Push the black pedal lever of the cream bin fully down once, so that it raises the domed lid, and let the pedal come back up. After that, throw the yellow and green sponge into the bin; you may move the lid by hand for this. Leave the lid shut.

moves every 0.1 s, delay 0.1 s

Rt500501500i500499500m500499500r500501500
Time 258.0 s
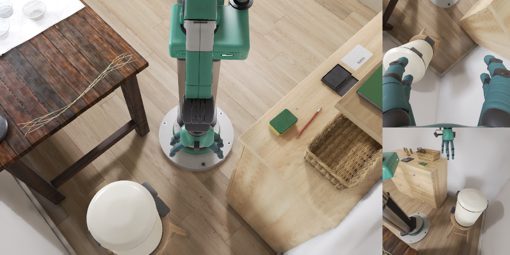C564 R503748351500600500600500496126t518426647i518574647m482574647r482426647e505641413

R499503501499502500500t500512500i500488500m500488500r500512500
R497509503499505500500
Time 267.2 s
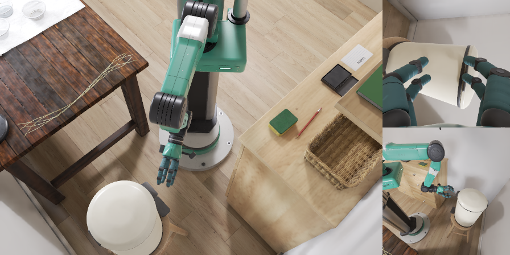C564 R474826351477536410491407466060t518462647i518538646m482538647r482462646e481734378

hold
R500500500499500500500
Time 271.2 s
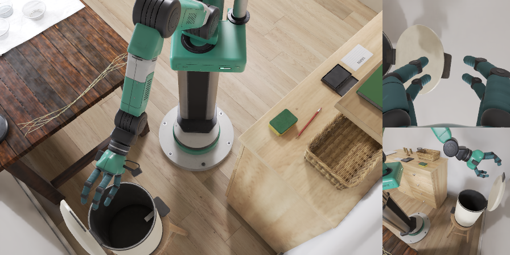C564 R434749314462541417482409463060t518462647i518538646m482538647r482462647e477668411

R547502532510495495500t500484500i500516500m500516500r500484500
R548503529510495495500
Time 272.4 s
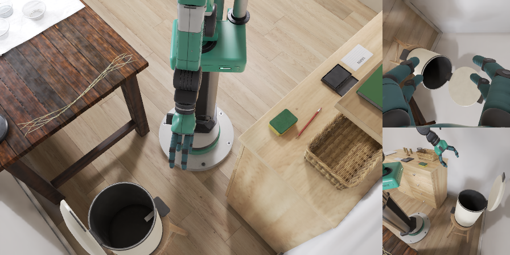C564 R494755350493577437488436424092t518446647i518554647m482553647r482447647e502648436

R548505523510489499500
R547505523510489499500
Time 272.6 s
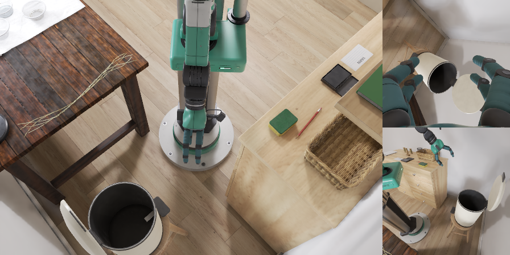C564 R503756355499581442493442419092t518446647i518554647m482553647r482447647e504647439

R549505524511488500500
R552505525511488501500
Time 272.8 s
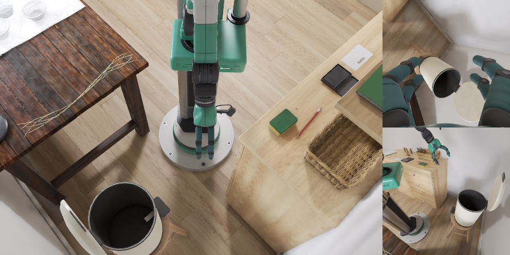C564 R512757360503585448499448415092t518446647i518554647m482554647r482447647e507646441

R553505525511487501500
R553506525511486501500
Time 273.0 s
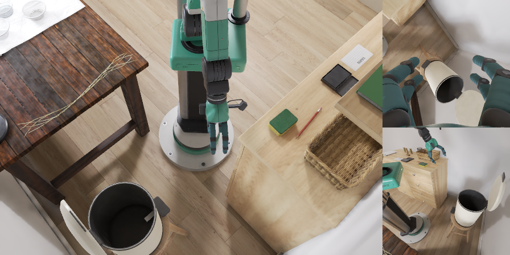C564 R523758366506589455507454411092t518446647i518554647m482554647r482447647e510646443

R552507526511485501500
R551507526511485502500
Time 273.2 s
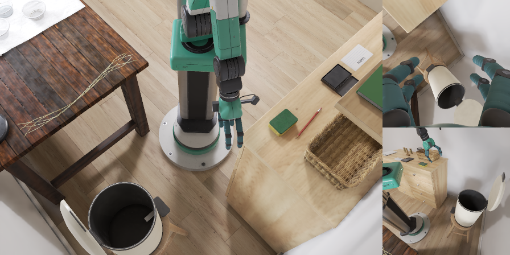C564 R533759371509592462517461409092t518446647i518554647m482554647r482447647e513645444

R552508525511485503500
R552510525510485503500
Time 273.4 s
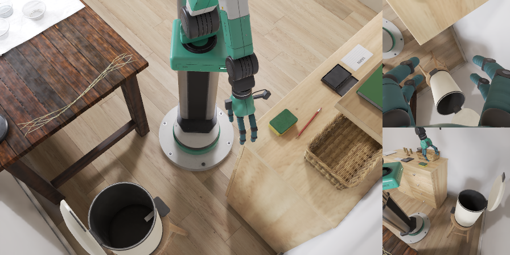C564 R543761377510595470527469409092t518446647i518554647m482554647r482447647e516646444

R552512525510485504500
R551514525510485504500
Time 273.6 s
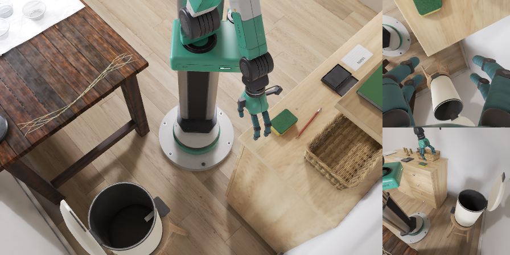C564 R553763383510597478537476410092t518446647i518554647m482554647r482447647e521647442

R550516525510485505500
R549518524509486505500
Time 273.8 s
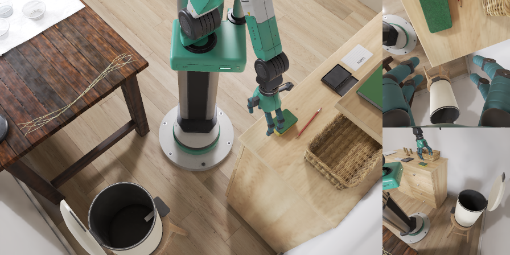C564 R563766388508599485547483413092t518446647i518554647m482554647r482447647e527649441

R547518523509487506500
R542517521508488505500
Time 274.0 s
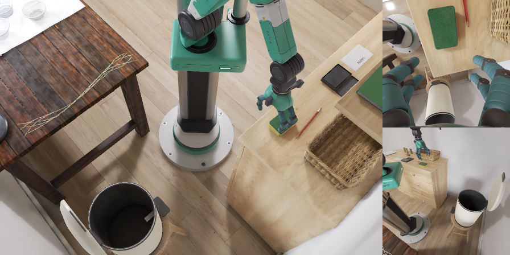C564 R573770393505600492556491417092t518446647i518554647m482554647r482447647e534651438

R533513516506491504500
R522509511503494502500
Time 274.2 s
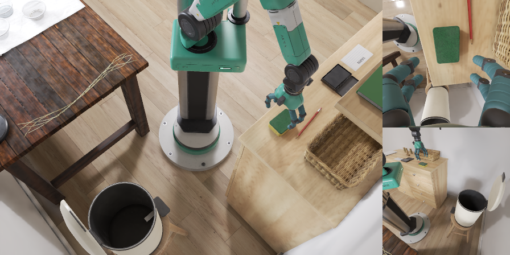C564 R581773398501600498562497422092t518446647i518554647m482554647r482447647e541655436

R510504506502497501500
R503501502
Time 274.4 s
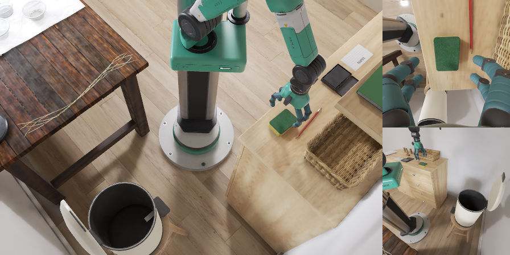C564 R585774400500600499565500424092t518446647i518554647m482554647r482447647e545657436

hold
hold
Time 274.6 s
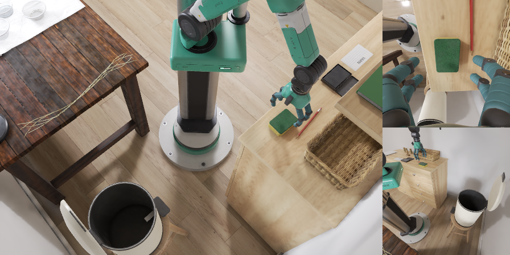C564 R585774400499600500565500424092t518446647i518554647m482554647r482447647e546658436

R500508499
R500516499500501500500t500505500i500495500m500495500r500505500
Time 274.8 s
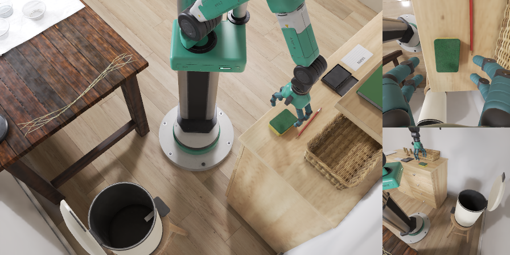C564 R585775400500600500565500424092t518446647i518554647m482554647r482447647e546658436

R501526499
R502531499500501500500t500505500
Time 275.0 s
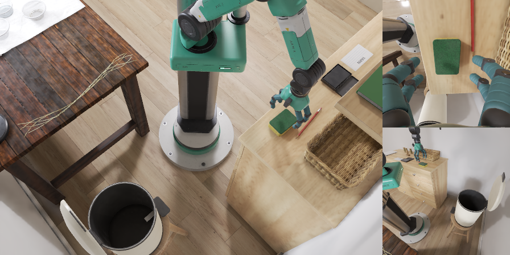C564 R585779400500600500565500424087t518449647i518552647m482551647r482449647e547659434

R501531500i500495500m500496500r500504500
R500529500t500507500i500490500m500491500r500509500
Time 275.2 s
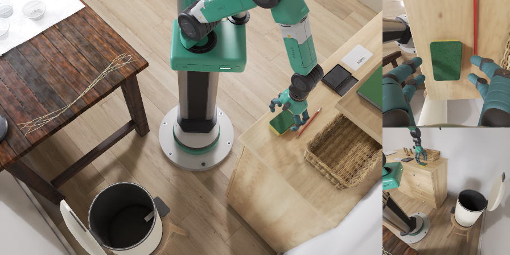C564 R585785399499600500564501423082t518451647i518549647m482549647r482451647e551662431

R500524500t500509500i500488500m500488500r500512500
R500519500t500508500i500489500m500488500r500512500
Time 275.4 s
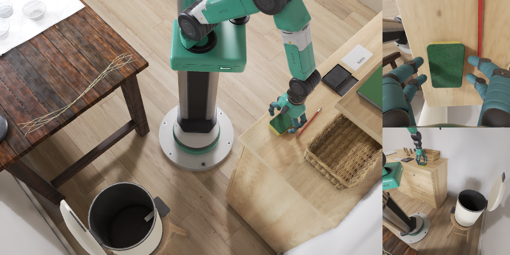C564 R585791400499600500564501423072t518455647i518543647m482544647r482456647e553665429

R500511500t500507500i500495500m500495500r500505500
Ri500496500m500496500r500505500
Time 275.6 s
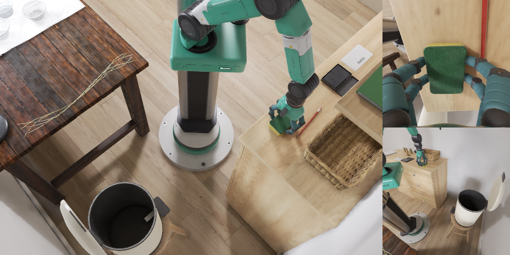C564 R585794399499600500564500423062t518460647i518538647m482538647r482462647e555668427

Rt500505500i500496500
Rt500503499i500494499m500494499r500505499
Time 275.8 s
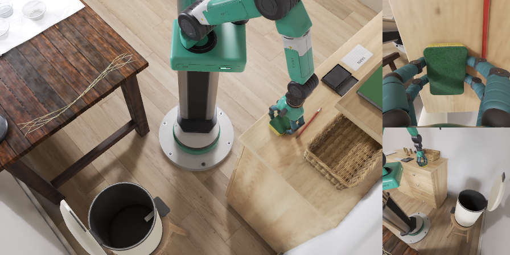C564 R585794400500600500564500423058t518463647i518537647m482537647r482463647e556668427

Rt500508499i500487498m500487498r500512498
Rt500512497i500481496m500481496r500519496
Rt500512498i500482497m500482497r500518497
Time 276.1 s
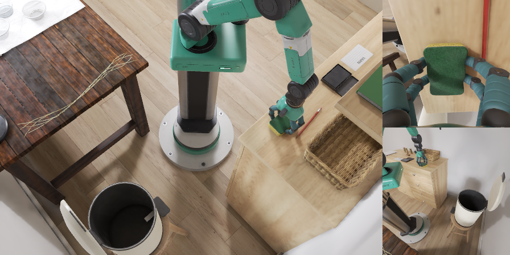C564 R585795400500600500564500423054t518465646i518534646m482535646r482465646e556668427

R500500500t500512498i500484497m500483497r500517497
R500493500i500488498m500487498r500513498
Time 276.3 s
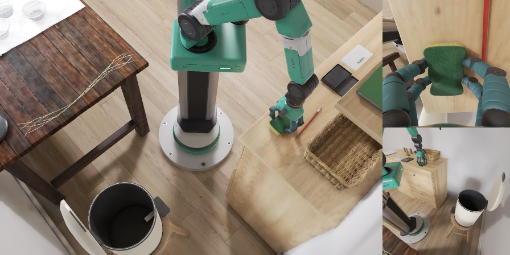C564 R585795400500600500564500423043t518469645i518528645m482528645r482471645e556668427

R500483500t500506499i500492499m500492499r500509499
R500469500t500504500i500494500m500494500r500506500
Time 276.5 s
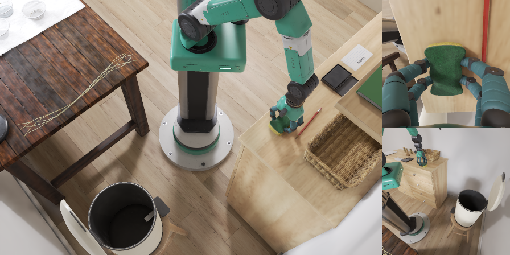C564 R585794400499600500564500423038t518472645i518525645m482525645r482474645e555668427

R500460500t500503500i500496500m500496500r500505500
R500462500t500503500i500497499m500496499r500504499
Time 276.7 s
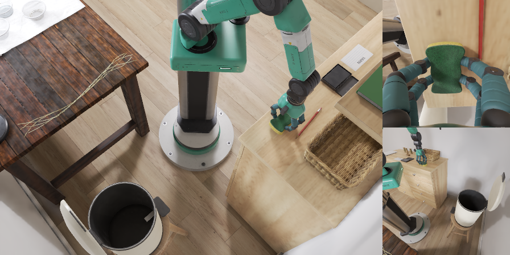C564 R585788400500600500564500423039t518472646i518527646m482527646r482473646e553664430

R500471500t500503500i500497499m500496499r500504499
R500484500t500502499m500497499r500504499
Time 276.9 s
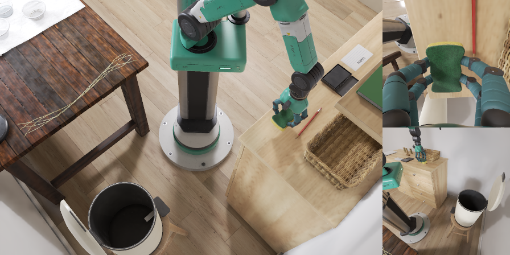C564 R585780400500600500564500423042t518471646i518528647m482528647r482472647e549660433

Rt500503499i500496499r500504499
hold
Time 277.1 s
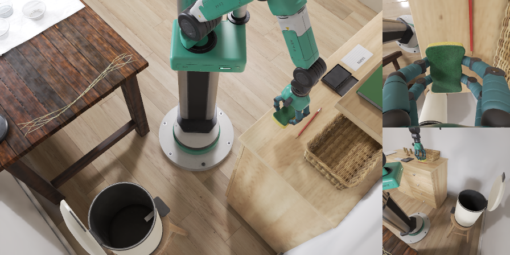C564 R585776400500600500564500423044t518470647i518529647m482529647r482470647e547659435

Rt500503500i500496500m500496500r500504500
Ri500496500
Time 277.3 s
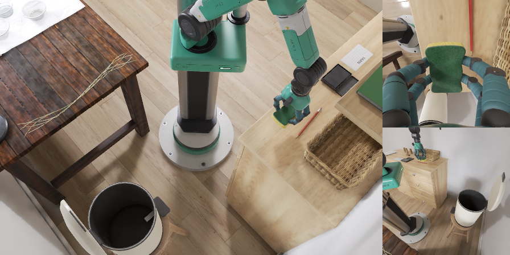C564 R585776400500600500564500423045t518469647i518530647m482530647r482470647e547659435

R497500498499502500500
R489500495499503499500m500495499r500505499
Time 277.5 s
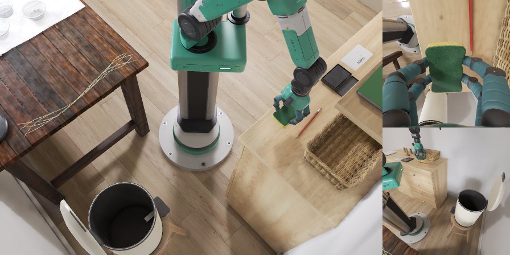C564 R585776400500600500564500423047t518468647i518531647m482532647r482468647e547659435

R477500490499506499500i500495499
R463501485498509498500
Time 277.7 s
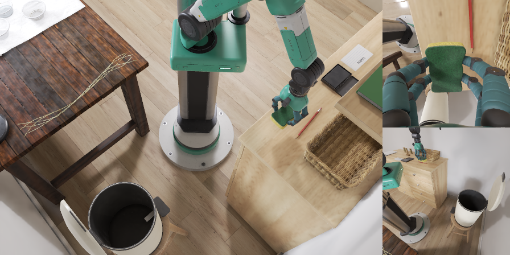C564 R583776398500600499562499422047t518468647i518531647m482532647r482468647e546658435

R455501481497512498500
R449501479496514497500
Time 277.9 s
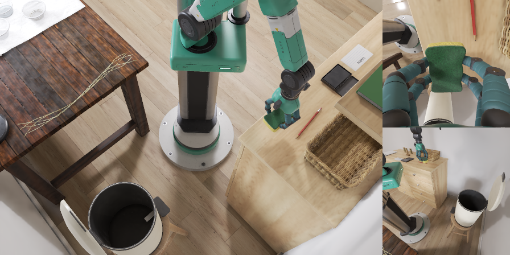C564 R575776395502600498556497417047t518468647i518531647m482532647r482468647e542657433

R447500478496515498500
R446501478496515498500
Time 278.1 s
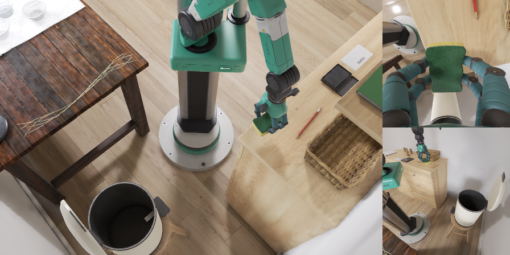C564 R564777390504600495547494412047t518468647i518531647m482532647r482468647e536655432

R447501478496515498500
R447501478496516499500i500496499
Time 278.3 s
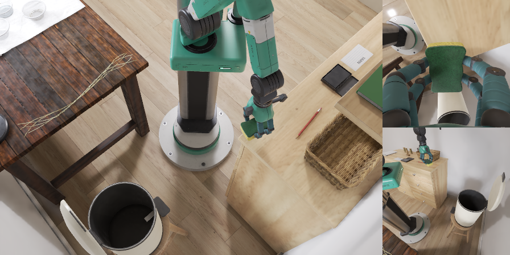C564 R554777385505600492538491408047t518468647i518531647m482532647r482468647e530654431

R447500478496515499500
R448500478495515500500t500503499
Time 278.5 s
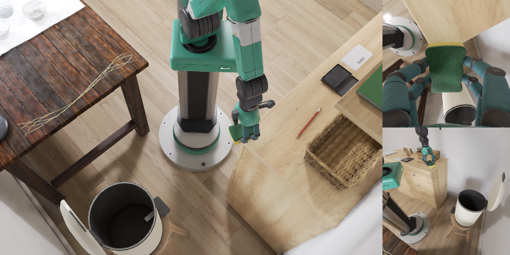C564 R543777381505599489527488404048t518468647i518532647m482532647r482468647e525653429

R447501478495515500500
R447501478496515500500
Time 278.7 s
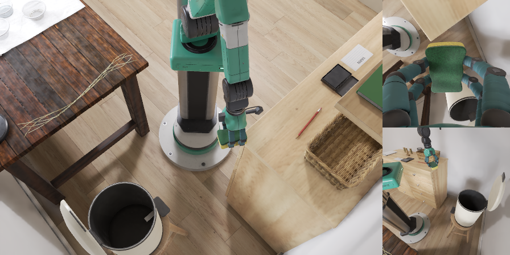C564 R532777376504599485517485403048t518468647i518532647m482532647r482468647e519653427

R447501478496515500500
R447501478495514500500
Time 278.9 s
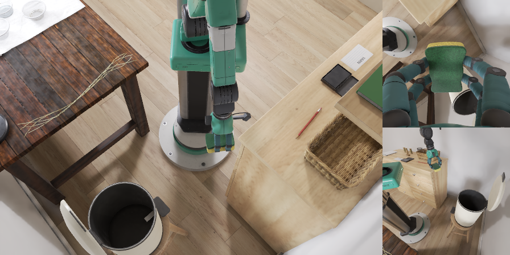C564 R521777371503598482506482402048t518468647i518532647m482532647r482468647e514653426

R448501478495513501500
R448501478495513501500
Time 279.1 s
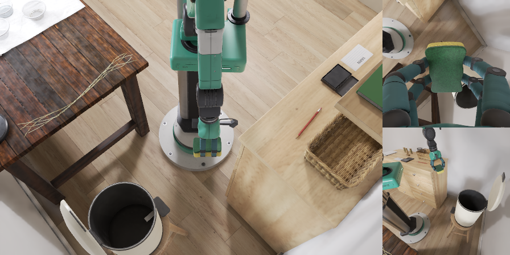C564 R511777367502598479497479402048t518468647i518532647m482532647r482468647e509654424

R447501477496513501500
R447501478496512501500
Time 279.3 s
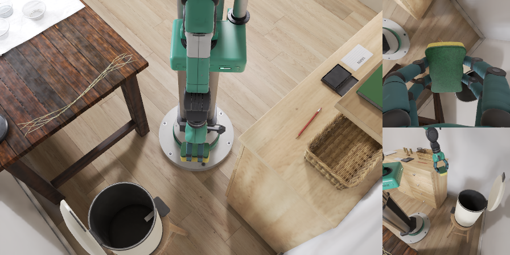C564 R500777362499597476488476404048t518468647i518532647m482532647r482468647e504655422

R447501478496511502500
R447501478495511502500
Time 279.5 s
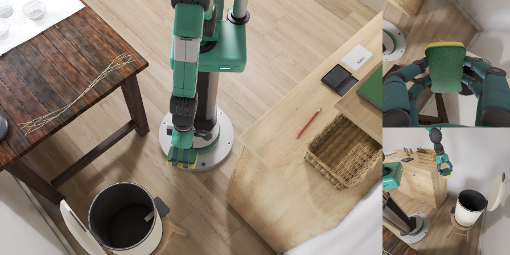C564 R489778357497596474480474406048t518468647i518532647m482532647r482468647e499657420

R448502477495510502500
R449504477495509502500
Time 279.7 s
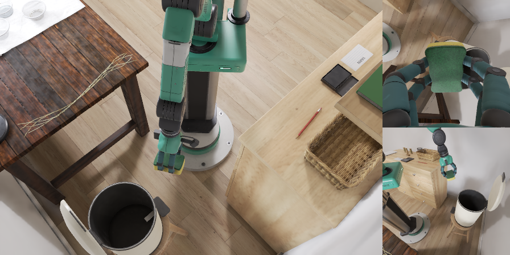C564 R479778352494595471473470408048t518468647i518532647m482532647r482468647e494659417

R449509476495508503500
R451514476495507503500
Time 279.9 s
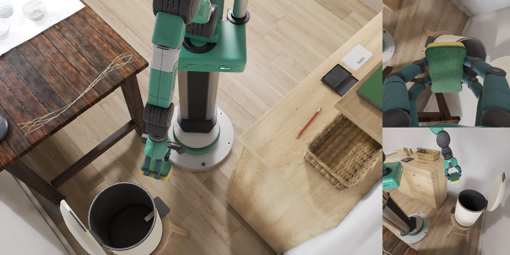C564 R468779347491594468468467411048t518468647i518532647m482532647r482468647e489661415

R454520474495506503500
R459527474495505502500
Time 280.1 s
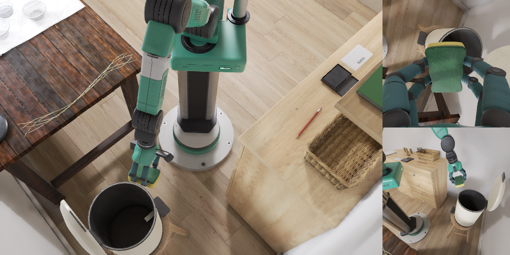C564 R458782342487593466465464414048t518468647i518532647m482532647r482468647e484665411

R465535475495503503500
R472542476495502503500
